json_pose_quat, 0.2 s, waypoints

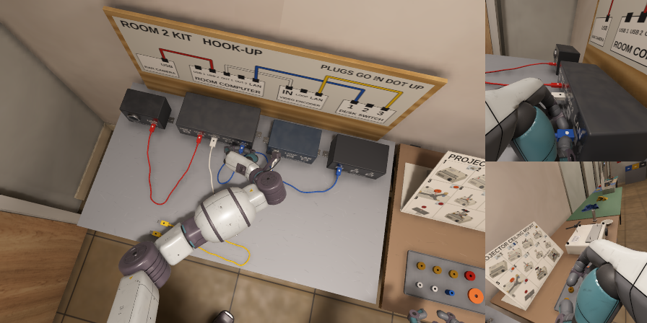R 605 -197 276, 59 43 -69, 57 -82 -2, 14, tips 24 34 133, 26 82 135, 9 54 93. L 687 510 34, 54 39 -75, 53 -84 -6, 3, tips 23 -38 134, 27 -68 137, 9 -56 79. Base. Camera 403 260 1160, 22 18 -96, 65 -76 0
{"right": {"position": [0.605, -0.197, 0.276], "rotation": [0.130, -0.877, -0.270, -0.374], "gripper": 0.014, "thumb": [0.024, 0.034, 0.133], "index": [0.026, 0.082, 0.135], "middle": [0.009, 0.054, 0.093]}, "left": {"position": [0.687, 0.510, 0.034], "rotation": [0.124, -0.900, -0.251, -0.334], "gripper": 0.003, "thumb": [0.023, -0.038, 0.134], "index": [0.027, -0.068, 0.137], "middle": [0.009, -0.056, 0.079]}, "base": [0.000, 0.000, 0.000]}

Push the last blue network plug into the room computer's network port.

{"right": {"position": [0.606, -0.196, 0.275], "rotation": [0.130, -0.878, -0.271, -0.373], "middle": [0.009, 0.055, 0.092]}, "left": {"position": [0.693, 0.514, 0.032], "rotation": [0.125, -0.900, -0.251, -0.333], "gripper": 0.000, "thumb": [0.027, -0.065, 0.120], "index": [0.033, -0.042, 0.118]}}
